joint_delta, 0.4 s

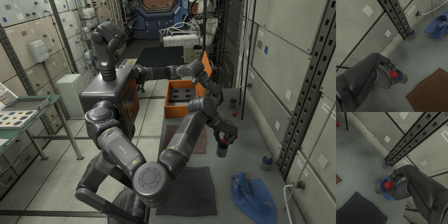R joints 81 49 -69 115 -119 81 -130, 484 -162 233, 0 0 -100, 97 24 0, 14, tips 15 32 124, 25 63 125, 6 58 125, -10 43 56, -22 42 51. L joints 69 44 -55 116 55 -89 46, 480 154 221, -1 1 -100, -97 25 1, 16, tips 15 -29 124, 23 -59 125, 6 -61 125, -10 -43 56, -22 -42 51. Torso joints 318. Base. Camera 341 -786 797, -10 83 -55, 99 7 -7

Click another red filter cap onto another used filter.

R501500500501500501501487t504518494i496484494m500499499r500499501l501499501 L500502501502501499500484t501479493i498510496m500512494r500500500l500500500 B494503500
